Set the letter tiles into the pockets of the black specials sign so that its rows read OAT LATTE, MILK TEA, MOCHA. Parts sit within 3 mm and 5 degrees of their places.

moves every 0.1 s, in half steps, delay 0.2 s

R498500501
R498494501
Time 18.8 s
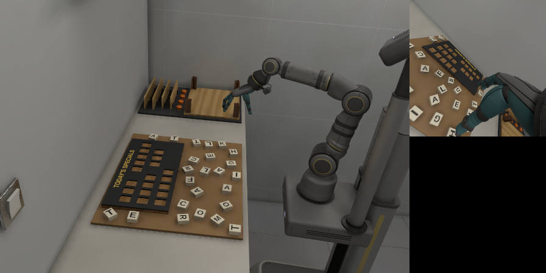C531 R544666572500600500401500514080t513490603i518589604m503590605e639631536

R498482501e500482500
R499464503e500464500
R499448503e500452500
R499442503e498452501
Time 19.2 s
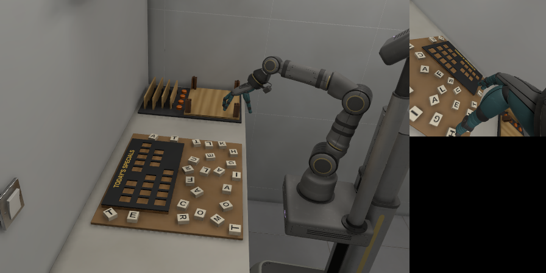C531 R544665572500600500401500514080t513490603i518589604m503590605e638630536

R498446501e498454501
R498454501e500454500
R498456501e500454500
R500460500e502454499
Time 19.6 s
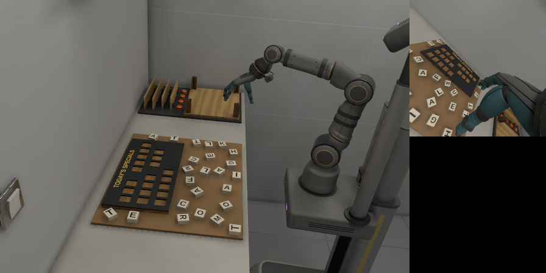C531 R544654573500600500401500514080t513490603i518589604m503590605e638621536

R500470500e502458499
hold
hold
hold
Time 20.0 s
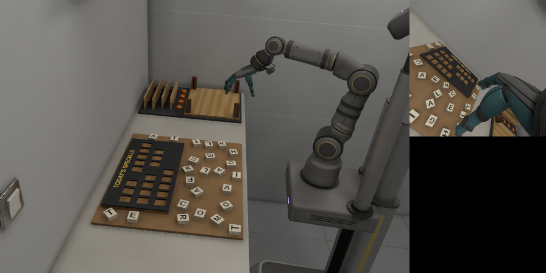C531 R544647572500600500401500514080t513490603i518589604m503590605e639613536

hold
hold
B501502500
B504510502
B508522504
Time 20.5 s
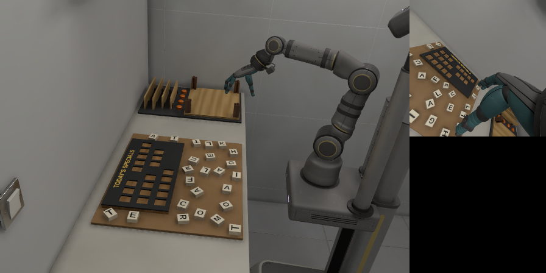C531 R544647572500600500401500514080t513490603i518589604m503590605e639612536

B512534506
B516545508
B519553510
B521557510
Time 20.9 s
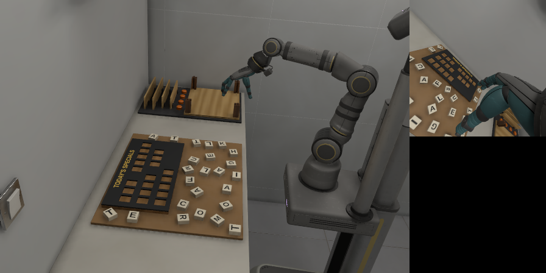C531 R540647564500600500401500513080t513490603i518589604m503590605e634612528

B521558510
B520556510
B518550509
B515542508
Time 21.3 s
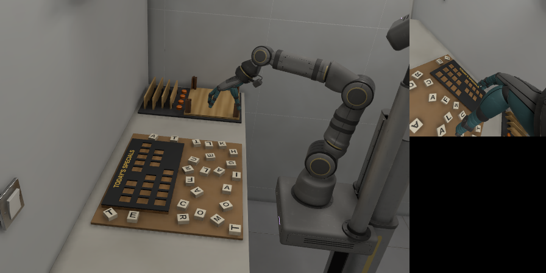C531 R527647538500600500400500510080t513490603i518589604m503590605e623612505

B511531506
B507519503
hold
hold
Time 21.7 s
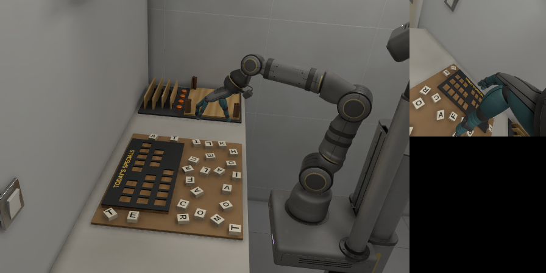C531 R517647517500600500400500507080t513490603i518589604m503590605e615612487

hold
hold
hold
hold
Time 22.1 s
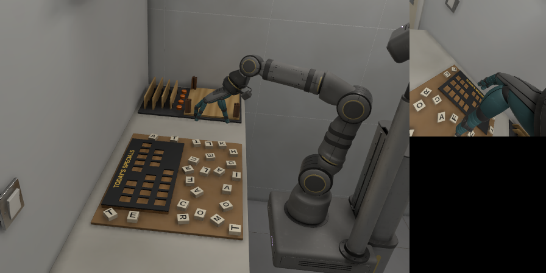C531 R517647516500600500400500507080t513490603i518589604m503590605e614612485

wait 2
R496504500497502499500
R491512499493508494500
R486524497487516490500
R480538497481526484500e471496518
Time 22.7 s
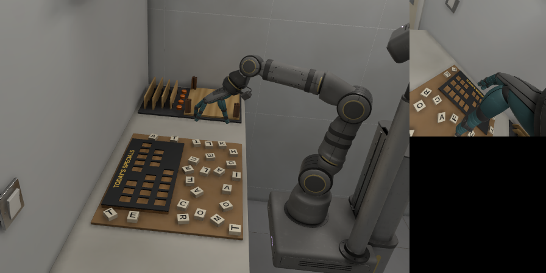C531 R517647516500600500400500508080t513490603i518589604m503590605e614612485

R474552493475536480500e460494524
R468564491473544476500e449496524
R463576489474554472500e437498521
R462586485479562468500
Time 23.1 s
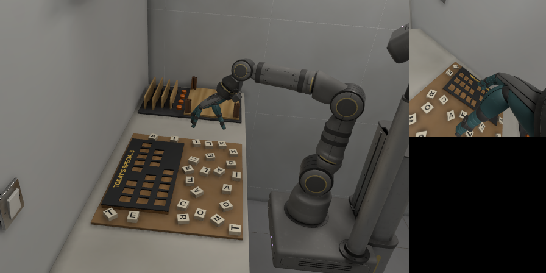C531 R514654514508599488403511522080t513490603i518589604m503590605e608611488

R461594483482568466500
R463600482490574465500
R465604482498578468500e412516496
R467606483510580470500e412522483
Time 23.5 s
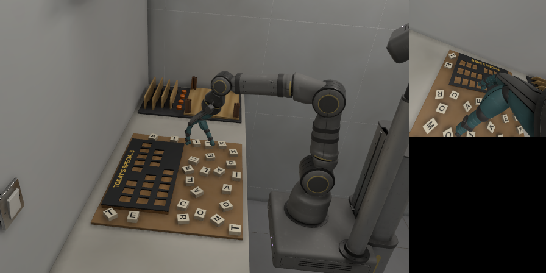C531 R508669511519593468422535553080t513490603i518589604m503590605e595611491

R473604485518578476500e414528474
R477600490527576481500e418532468
R482592492534572489500
R485580495539566495500
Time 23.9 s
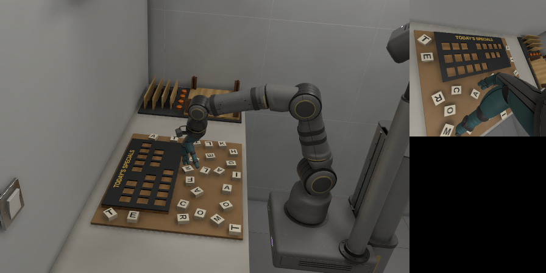C531 R502689507519590461466544583080t513490603i518589604m503590605e578615489

R488568496541556501500
R489556500539548506500
R492544501536538509500
R494534502532530509500
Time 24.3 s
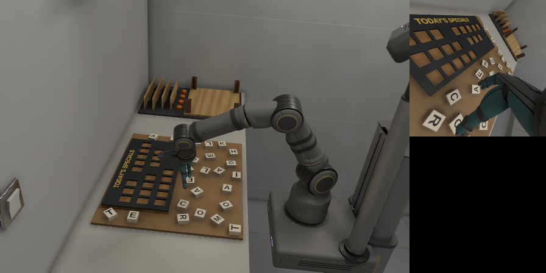C531 R498705506510597477507523597080t513490603i518589604m503590605e566622481

R496524501524522508500
R496514501517514506500
hold
R498502501503502501500
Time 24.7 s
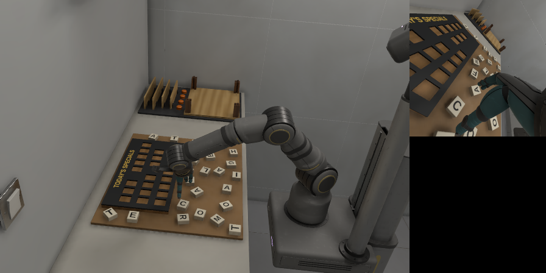C531 R497712507502600496527503596080t513490603i518589604m503590605e560627475

hold
hold
hold
hold
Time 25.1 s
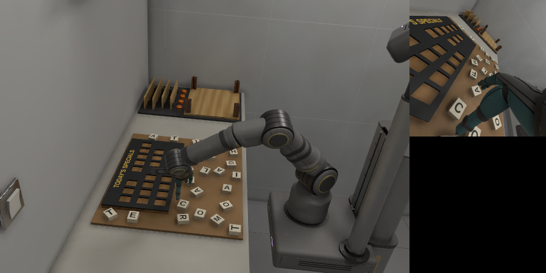C531 R496713507500600500530500595080t513490603i518589604m503590605e559629473

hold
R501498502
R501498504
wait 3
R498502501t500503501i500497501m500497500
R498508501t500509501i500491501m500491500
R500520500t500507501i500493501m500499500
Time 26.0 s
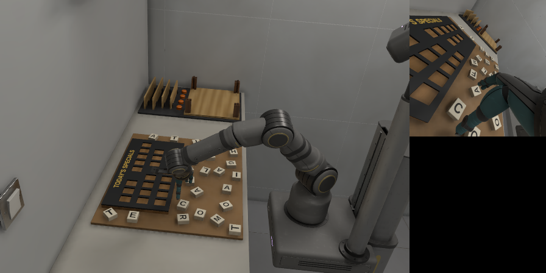C531 R497713507500600500530500595080t513490603i518589604m503590605e559628474

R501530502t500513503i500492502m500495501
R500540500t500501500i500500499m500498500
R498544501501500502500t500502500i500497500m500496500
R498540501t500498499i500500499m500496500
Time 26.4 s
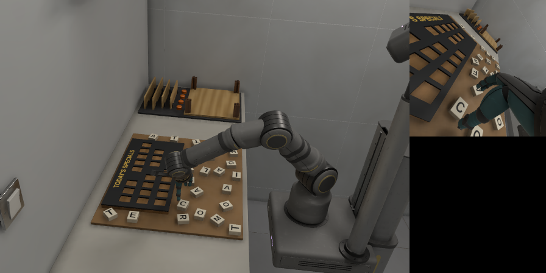C531 R496716507500600500530500595072t513498605i518581606m503585606e558630473

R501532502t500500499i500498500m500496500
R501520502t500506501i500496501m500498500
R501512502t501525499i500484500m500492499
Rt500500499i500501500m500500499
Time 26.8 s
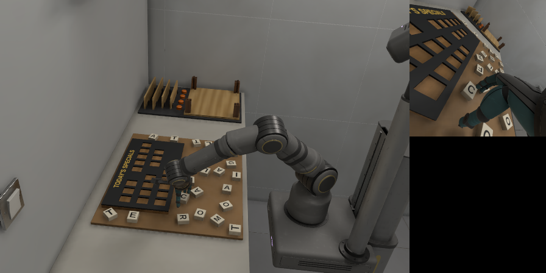C531 R496724507500600500530500595067t513499605i518579606m503580606e555633472

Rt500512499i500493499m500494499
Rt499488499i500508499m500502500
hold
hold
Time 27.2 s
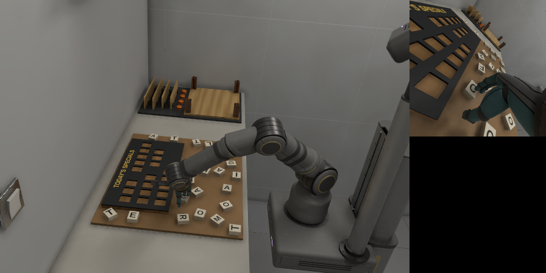C531 R496726507500600500530500595050t513511605i518572606m504576605e555634472

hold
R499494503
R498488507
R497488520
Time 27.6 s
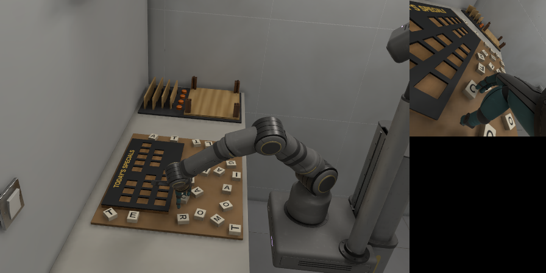C531 R496725507500600500530500595062t512502605i518577605m504577605e555634472

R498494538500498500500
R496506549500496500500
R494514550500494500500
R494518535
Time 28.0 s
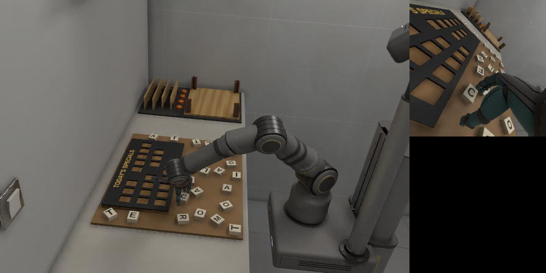C531 R496724511499600500530500595062t512502605i518577605m504577605e555633473

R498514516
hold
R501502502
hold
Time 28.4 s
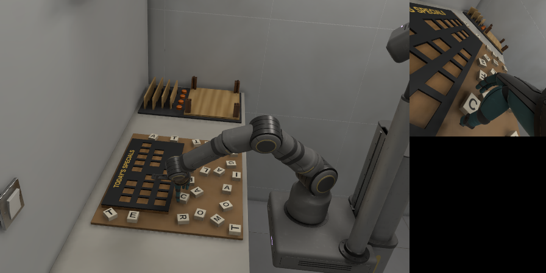C531 R495726517500600500528500596063t512502605i518577605m504577605e553635475

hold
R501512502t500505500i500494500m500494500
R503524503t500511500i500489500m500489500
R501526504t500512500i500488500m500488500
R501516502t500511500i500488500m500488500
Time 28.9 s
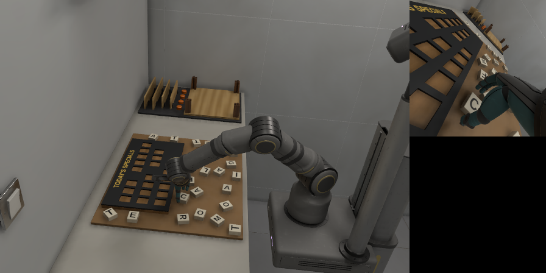C531 R495728517500600500528500596058t512504605i518574605m504575605e553635475

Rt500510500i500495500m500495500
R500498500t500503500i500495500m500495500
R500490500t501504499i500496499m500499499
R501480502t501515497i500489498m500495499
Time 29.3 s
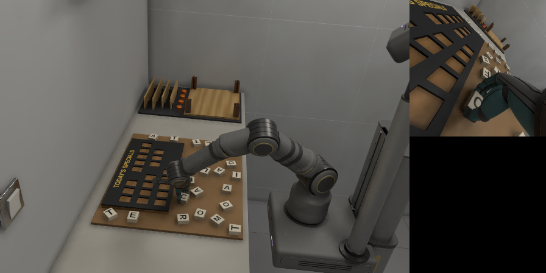C531 R495731518499600500528500596037t512514605i518564606m504564605e551637475

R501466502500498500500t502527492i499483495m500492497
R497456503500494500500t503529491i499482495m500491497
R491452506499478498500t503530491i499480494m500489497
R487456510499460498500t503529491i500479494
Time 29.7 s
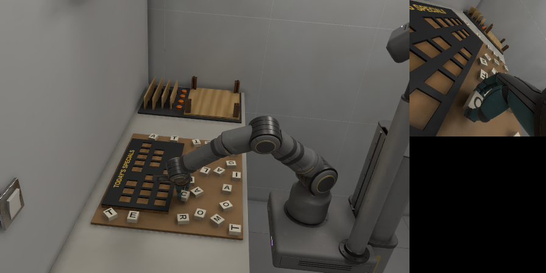C531 R495727517499600500527500596034t512515604i518562605m503563605e553635475

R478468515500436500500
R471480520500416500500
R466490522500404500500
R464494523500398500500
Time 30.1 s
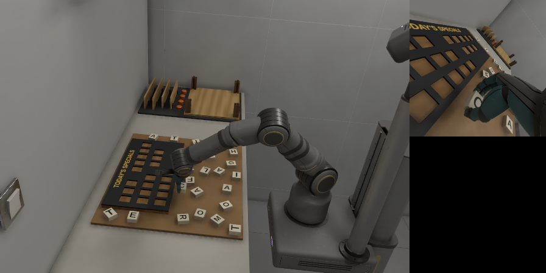C531 R492720519500600500497500600034t512515604i518562605m503562605e558629477

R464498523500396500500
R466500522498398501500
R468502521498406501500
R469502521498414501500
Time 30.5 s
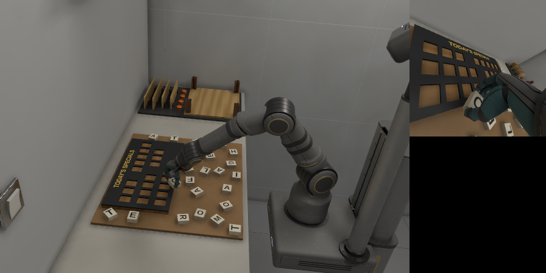C531 R485719523501600500436500577034t512515604i518562605m503562605e562624484

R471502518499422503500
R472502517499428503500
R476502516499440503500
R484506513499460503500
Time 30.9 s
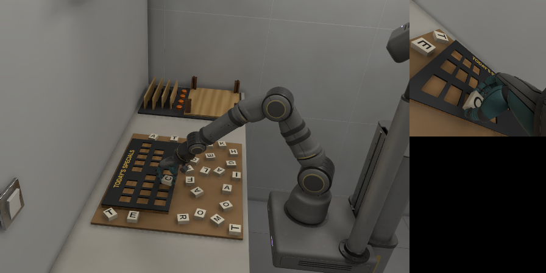C531 R480720526501600501405501532034t512515604i518562605m503562605e565624504

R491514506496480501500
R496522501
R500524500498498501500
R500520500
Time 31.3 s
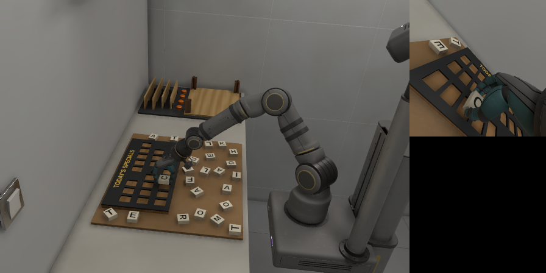C531 R477722528500600500400500508034t512515604i518562605m503562605e568630521

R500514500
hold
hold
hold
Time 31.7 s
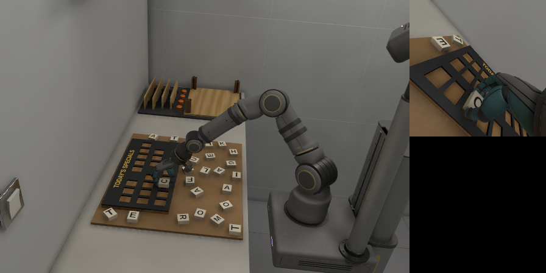C531 R477725528500600500400500508034t512515604i518562605m503562605e567632522

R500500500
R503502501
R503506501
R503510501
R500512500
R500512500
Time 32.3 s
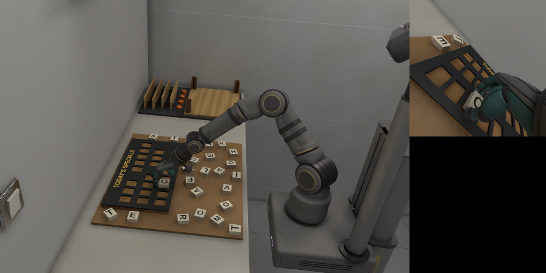C531 R477726528500600500400500508034t512515604i518562605m503562605e566632522

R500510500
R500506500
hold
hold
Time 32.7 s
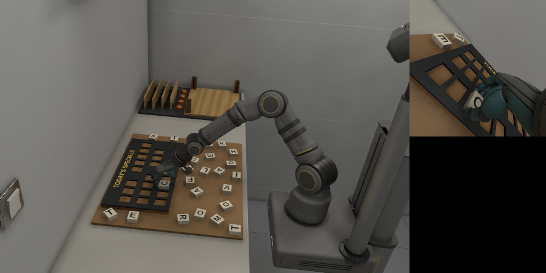C531 R477728528500600500400500508034t512515604i518562605m503562605e566633522

R500510500t502520495i499487497m500493498
R500512500t500505500i500497500m500498500
Rt500499500i500501500m500501500
Rt500499500i500502500m500502500
R502506499t500498500i500502500m500502500
R500500500t500497500i500503500m500503500
R500484500t501492500i500507500m500507500
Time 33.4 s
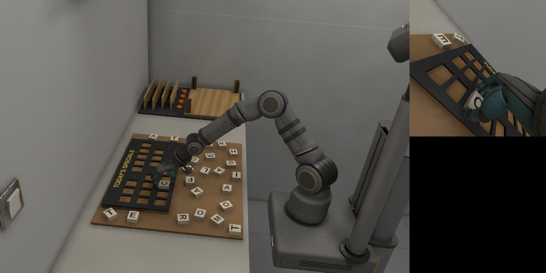C531 R477728529500600500400500508037t512514604i518563605m503564605e565633522

R501468502t501487500i500514500m500514500
R509462505500496500500t501488500i500513500
R519468510500490500500t500493500i499508500m500507500
R544482525499476498500t500498500i499502500
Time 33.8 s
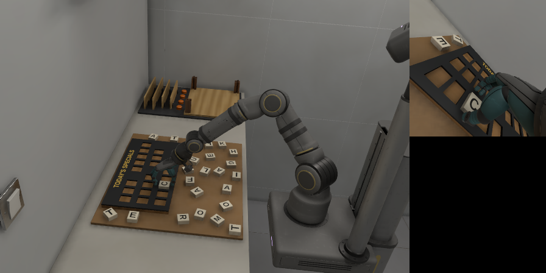C531 R478724529500600500400500508056t513505604i518573605m503574605e567632522

R568488542499462498500
R596490559500448500500
R613486569498438501500
R622488574498432501500
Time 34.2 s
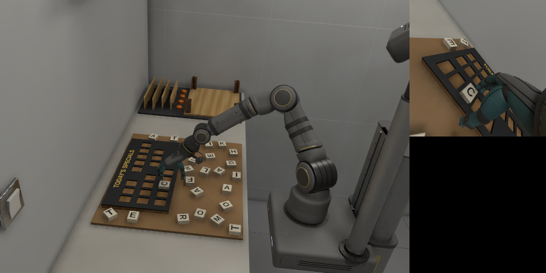C531 R487721534501600500400501490064t513500604i518578605m503578605e577633531

R625494575498432501500
R625504575500432500500
R621514572500432500500
R607522563499440498500
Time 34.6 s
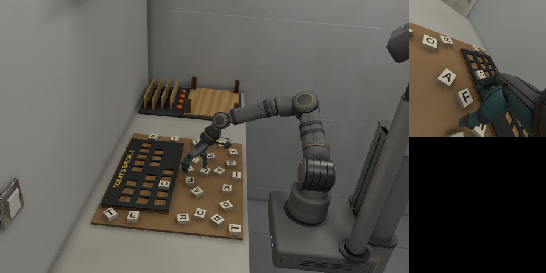C531 R509719548500600500413500450064t513500604i517578605m503578605e601646547

R589526551497450499500
R561528534499466498500
R533528519499480498500
R512524508
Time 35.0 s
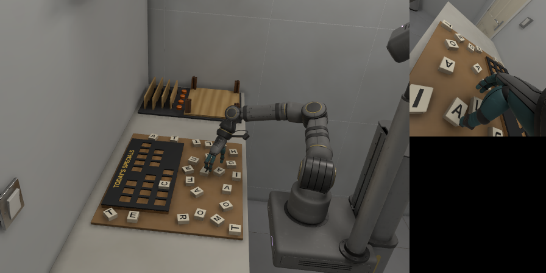C531 R528723559499600500437499422064t513500604i517578605m503578605e612656550

R503518503
hold
hold
hold
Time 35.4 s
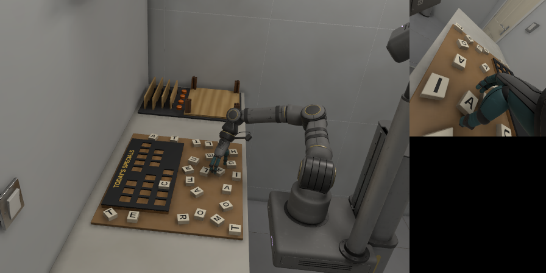C531 R531727561500600500441500419064t513500604i517578605m503578605e612659551

hold
hold
R497500499
R497500497
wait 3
R500512500t500503500i500498500m500497500
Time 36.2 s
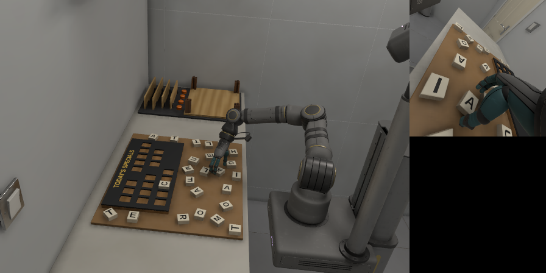C531 R531727561500600500441500419064t513500604i517578605m503578605e612659551

R500524500500498500500t500509500i500492500m500492500
R498524501t500512500i500488500m500488500
R498514501t500512500i500489500m500488500
Rt500511500i500488500m500488500
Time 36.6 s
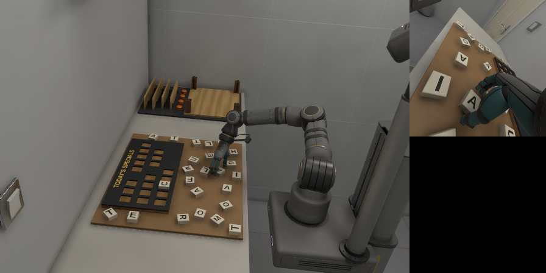C531 R531730561500600500442500419055t513505605i517573605m503573605e612660552

Rt500501500i500499500m500499500
R499490498t501511498i500493499m500497499
R497480499t502522495i500487497m500495498
R497466497t502529491i500482495m500491497
